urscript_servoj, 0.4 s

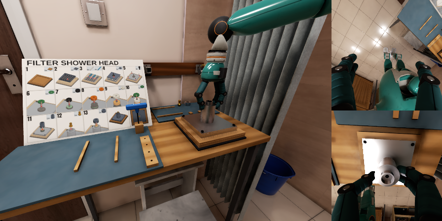R joints -34 96 34 113 94 -75 134, 300 -499 106, 1 2 -100, -45 -89 -2, 43, tips 0 -30 145, 12 30 146, -12 30 146. L joints 122 78 -67 115 -53 101 -17, 342 184 389, 0 -7 -100, 4 -100 7, 126, tips 0 75 145, 12 -74 147, -12 -74 147. Torso joints 466. Base. Head -52 22. Camera 165 -73 252, 58 -73 -37, -78 -62 0
servoj([-0.5921, 1.6693, 0.5882, 1.9806, 1.6490, -1.3114, 2.3387]) # right
rq_move(168) # right
set_thumb([0.000, -0.030, 0.145]) # right
set_index([0.012, 0.030, 0.146]) # right
set_middle([-0.012, 0.030, 0.146]) # right
servoj([2.1272, 1.3689, -1.1717, 2.0147, -0.9211, 1.7604, -0.2907]) # left
rq_move(0) # left
set_thumb([0.000, 0.075, 0.145]) # left
set_index([0.012, -0.074, 0.147]) # left
set_middle([-0.012, -0.074, 0.147]) # left
set_torso([0.466])
set_base([0.000, 0.000, 0.0000])
set_head([-0.9002, 0.3827])

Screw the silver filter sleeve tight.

servoj([-0.5900, 1.6632, 0.5900, 1.9862, 1.6362, -1.3132, 2.6605]) # right
rq_move(198) # right
set_thumb([0.000, -0.009, 0.139]) # right
set_index([0.012, 0.012, 0.142]) # right
set_middle([-0.012, 0.014, 0.142]) # right
set_base([0.000, 0.000, -0.0002])
